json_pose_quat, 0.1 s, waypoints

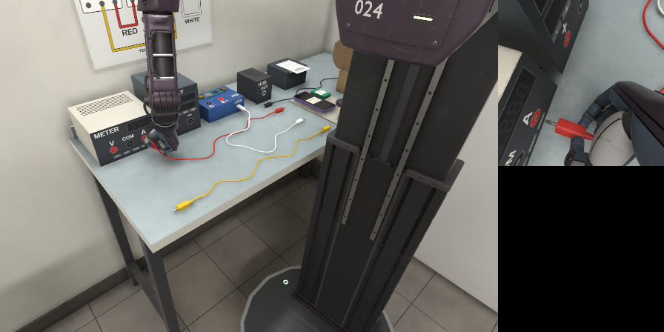R 151 -537 808, 46 -56 -69, -75 16 -64, 3, tips 14 27 90, 15 48 92, 6 38 53, -9 36 47, -18 35 43. Base. Camera 528 128 1322, -60 -50 -62, -65 76 2
{"arm": {"position": [0.151, -0.537, 0.808], "rotation": [0.038, -0.513, 0.762, -0.393], "gripper": 0.003, "thumb": [0.014, 0.027, 0.090], "index": [0.015, 0.048, 0.092], "middle": [0.006, 0.038, 0.053], "ring": [-0.009, 0.036, 0.047], "little": [-0.018, 0.035, 0.043]}, "base": [0.000, 0.000, 0.000]}

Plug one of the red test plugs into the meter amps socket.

{"arm": {"position": [0.150, -0.546, 0.808], "rotation": [0.041, -0.498, 0.776, -0.385], "gripper": 0.000, "thumb": [0.015, 0.033, 0.088], "index": [0.016, 0.043, 0.089], "middle": [0.006, 0.037, 0.053], "ring": [-0.009, 0.037, 0.046], "little": [-0.018, 0.034, 0.044]}}
